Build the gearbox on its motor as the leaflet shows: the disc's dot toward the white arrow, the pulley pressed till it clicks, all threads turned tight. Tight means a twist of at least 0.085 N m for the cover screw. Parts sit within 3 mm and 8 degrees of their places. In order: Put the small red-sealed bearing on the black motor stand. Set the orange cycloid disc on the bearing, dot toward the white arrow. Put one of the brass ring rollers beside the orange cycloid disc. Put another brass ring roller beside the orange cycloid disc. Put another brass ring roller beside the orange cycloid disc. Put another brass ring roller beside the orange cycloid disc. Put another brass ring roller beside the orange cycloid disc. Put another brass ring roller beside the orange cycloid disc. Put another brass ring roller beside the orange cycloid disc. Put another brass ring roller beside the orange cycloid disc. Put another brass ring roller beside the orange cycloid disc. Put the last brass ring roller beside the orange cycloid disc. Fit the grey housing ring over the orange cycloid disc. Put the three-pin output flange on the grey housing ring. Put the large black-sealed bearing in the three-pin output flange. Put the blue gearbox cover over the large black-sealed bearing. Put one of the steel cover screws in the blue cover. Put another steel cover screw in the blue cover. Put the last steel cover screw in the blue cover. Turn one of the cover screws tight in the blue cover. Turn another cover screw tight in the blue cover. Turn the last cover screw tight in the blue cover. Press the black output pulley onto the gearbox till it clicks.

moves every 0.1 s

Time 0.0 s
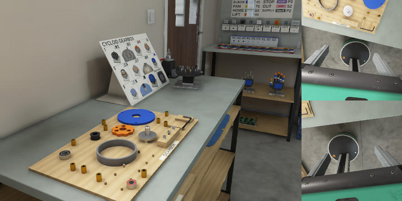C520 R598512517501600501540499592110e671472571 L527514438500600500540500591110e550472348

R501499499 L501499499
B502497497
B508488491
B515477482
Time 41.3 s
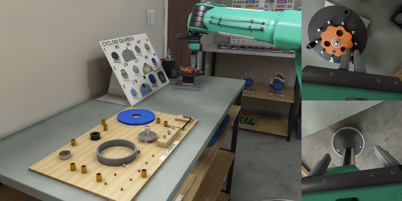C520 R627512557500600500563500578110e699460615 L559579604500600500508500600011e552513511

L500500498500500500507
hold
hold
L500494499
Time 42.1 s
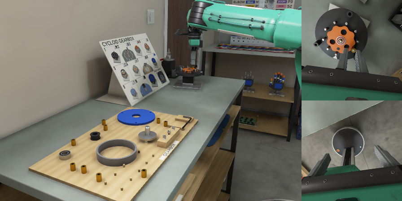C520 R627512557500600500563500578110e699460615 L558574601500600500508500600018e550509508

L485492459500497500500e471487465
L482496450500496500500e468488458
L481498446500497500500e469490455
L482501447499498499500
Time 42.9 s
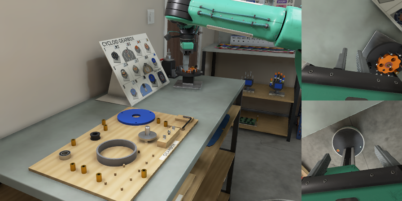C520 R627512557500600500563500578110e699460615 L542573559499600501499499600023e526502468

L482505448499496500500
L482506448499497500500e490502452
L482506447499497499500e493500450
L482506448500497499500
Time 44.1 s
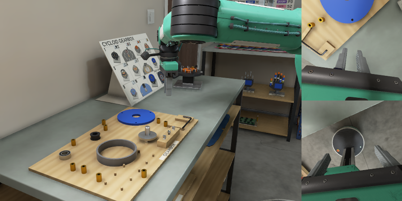C520 R627512556500600500563500578110e699460615 L517581492500600501484499599023e527509401

L486506458499495500500
L488506465
L490507469
L491511473
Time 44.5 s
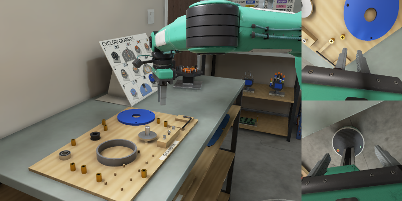C520 R627512556500600500563500578110e699460615 L511585476500600500480500598023e534513387

L493515477
L495515483
L498512492
L500507498
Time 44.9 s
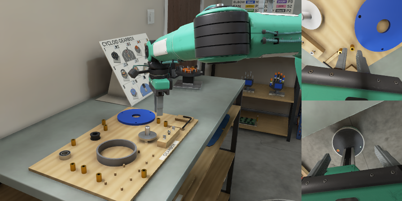C520 R627512556500600500563500578110e699460615 L508591469500600500480500598023e536516382

L501502500
hold
L502499500
hold
hold
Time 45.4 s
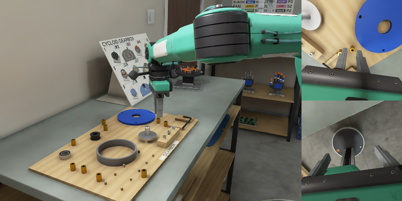C520 R627512556500600500563500578110e699460615 L508592469500600500480500598023e536516382

L501499501500499500500
L502499502
hold
hold
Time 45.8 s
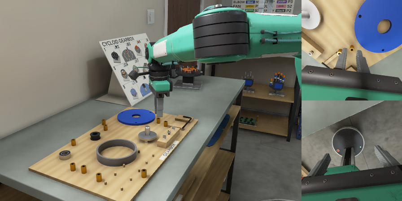C520 R627512556500600500563500578110e699460615 L509592469500600500479500598023e536516383

hold
L501503500
L501508500
L501510500
L501509500
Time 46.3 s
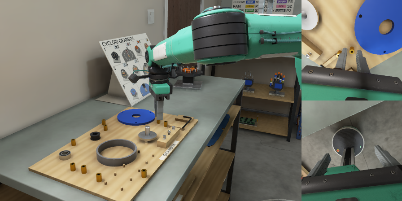C520 R627512556500600500563500578110e699460615 L509595469500600500479500598023e536517383

L501504500
L501501500
hold
L501499500500500501477
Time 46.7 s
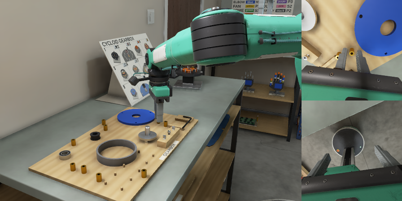C520 R627512556500600500563500578110e699460615 L509597469500600500479500598023e535517383

hold
hold
hold
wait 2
L502489500e500495500
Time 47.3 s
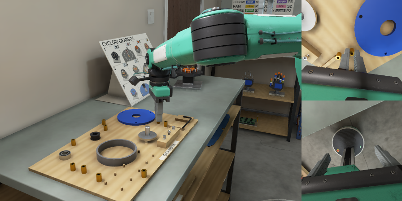C520 R627512556500600500563500578110e699460615 L509597469500600500479500598012e536517383

L502479501e501491499
L502476504e499492503
L504478510
L508479526500502499500
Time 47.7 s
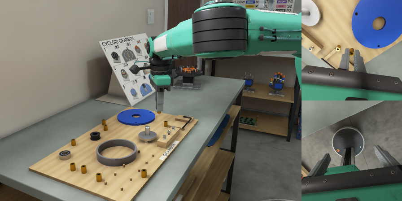C520 R627512556500600500563500578110e699460615 L510587472499600500480500598012e536514384

L511482541500503500500
L513486550500505500500
L515490552500507500500
L515490552500508500500
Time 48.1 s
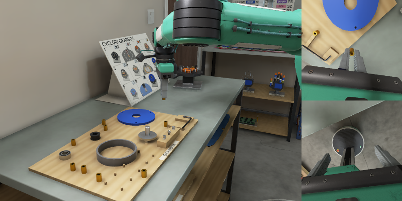C520 R627512556500600500563500578110e699460615 L515582494500600499488501599012e527510400

L515490552501507500500e485489550
L514491551501506500500e488490550
L514491551500505501500e491490552
L515491551500505500500
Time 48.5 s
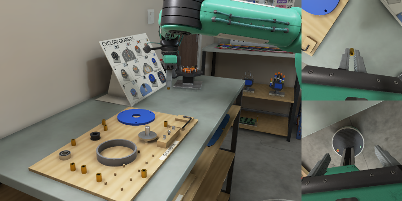C520 R627512556500600500563500578110e699460615 L521578516500600499497501600012e522505422

L514490553501506500500
L514491552501506500500
L514491551501506501500
L514490550501506501500e505496552
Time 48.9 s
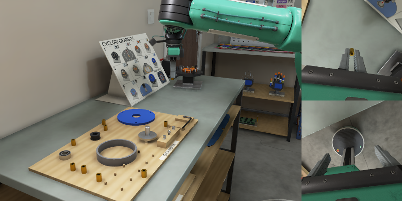C520 R627512556500600500563500578110e699460615 L527575539500600500506500600012e521504444

L515491551500506500500e508496552
L514491552500506500500e511499552
L514491551501507500500e513502551
L514491551501507501500e516503550
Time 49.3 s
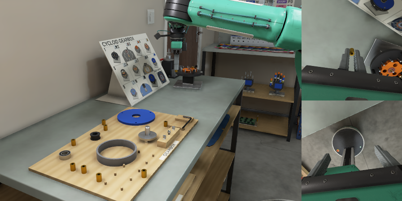C520 R627512557500600500563500578110e699460615 L533571562500600499516501599012e526502467

L514491550501507501500e519503550
L514493551501505500500e523504552
L513494550501504500500
L513496547501505501500
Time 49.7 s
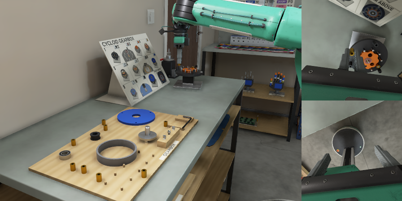C520 R627512557500600500563500578110e699459615 L539568584501600499524500597012e535504488

L512498543501505501500
L509504533501503501500
L506509522500502501500
L502509511
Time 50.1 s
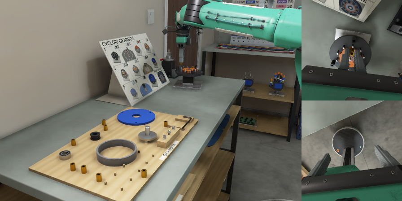C520 R627512557500600500563500578110e699459615 L543571598500600499528501596012e546508504

L500507502
L499504498
hold
hold
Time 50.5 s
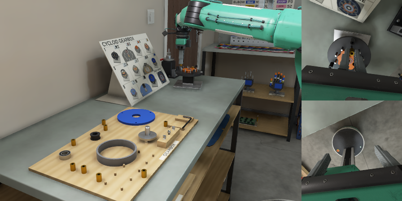C520 R627512556500600500563500578110e699459615 L542573598500600500528501596012e547509505

L501498499
hold
hold
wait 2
L500499497
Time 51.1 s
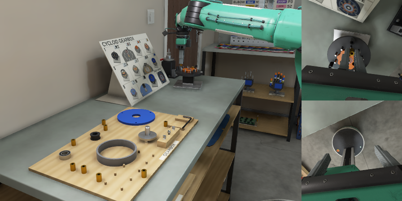C520 R627512557500600500563500578110e699459615 L542573598500600500528501596012e547509505

L499499496
hold
hold
hold
L501500498
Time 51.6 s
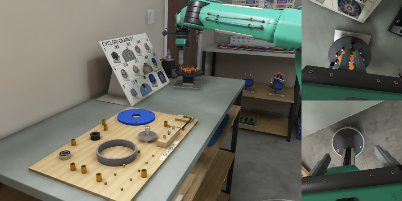C520 R627512557500600500563500578110e699459615 L542573598500600500528501596012e546509504

L501502498
L501504498
L501504499
L500504499
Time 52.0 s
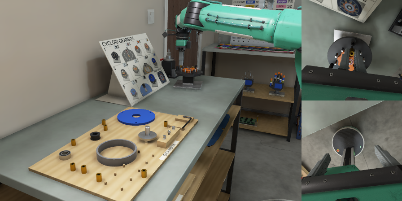C520 R627512557500600500563500578110e699459615 L542575598500600499528501596012e546510504

L500504499
L500504498
L500504498
L500505498
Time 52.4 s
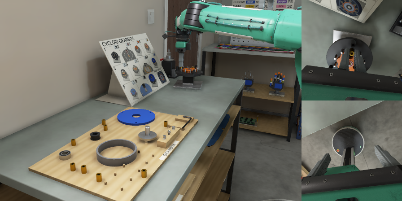C520 R627512557500600500563500578110e699459615 L542577598500600500528500596012e546511505

L500505498
L500505498
L500504498
L500503498
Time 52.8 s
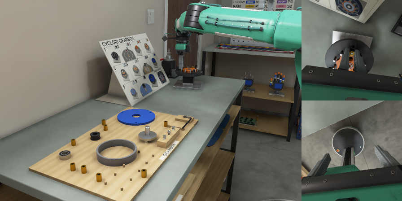C520 R627512557500600500563500578110e699459615 L542579598500600500528500596012e546513505

hold
hold
L500500498500500500510
L500500498500500500507
hold
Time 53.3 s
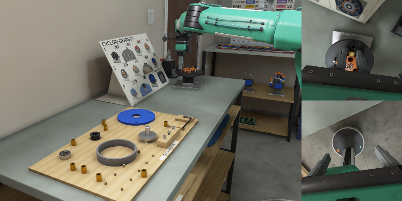C520 R627512557500600500563500578110e699459615 L542580597500600500528500596020e546513505

hold
L501496499
L501487499
L500480496
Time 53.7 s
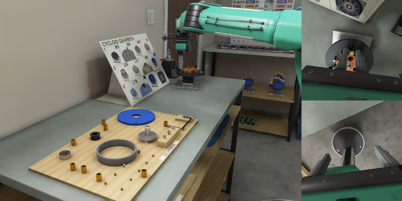C520 R627512557500600500563500578110e699459615 L542578598500600500528500596019e546512505

L499481488
L496487477500499500504
L492492463500496500500
L491497452500494499500
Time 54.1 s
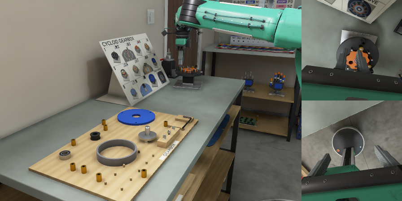C520 R627512557500600500562500578110e699459615 L541572589499600500526501597023e539507495

L490499447500495499500e472492452
L490501446500496499500e476491453
L490503446500496499500e479494453
L490503446500494500500e481498451
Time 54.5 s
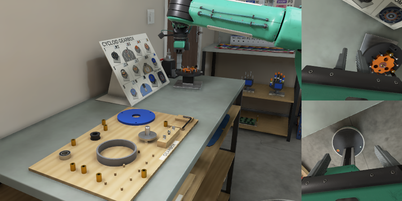C520 R627512556500600500563500578110e699460615 L536572566500600500519500598023e528503474

L490504446500493500500e484500452
L490505446499493499500
L490505446499493499500
L490504447499494500500
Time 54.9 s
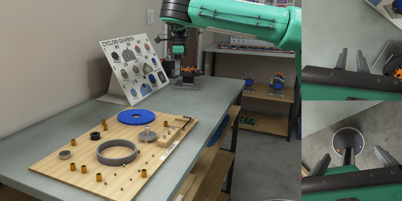C520 R627512556500600500563500578110e699460615 L531575543500600500509500600023e522503452

L490504447500495500500
L490505447500495500500
L490505446499494500500e501503450
L491504447499494499500e504503452
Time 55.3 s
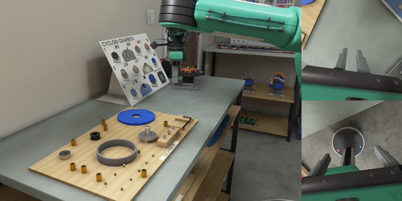C520 R627512556500600500563500578110e699460615 L527577520499600500500500600023e521504429

L491504449500495499500e507503452
L490505448499495500500e509507451
L490504447499494500500e512509450
L491504448500494500500e515510451
